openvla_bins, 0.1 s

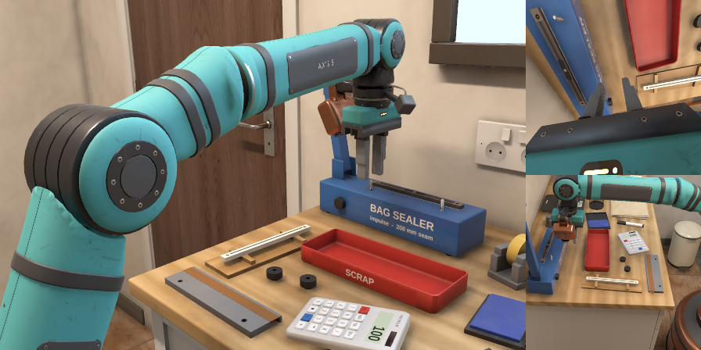R 196 -9 966, 3 96 29, -76 21 -61, 30. Base. Camera 417, -4 -96 -29

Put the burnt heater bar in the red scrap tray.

140 126 136 128 129 128 70 128 128 128
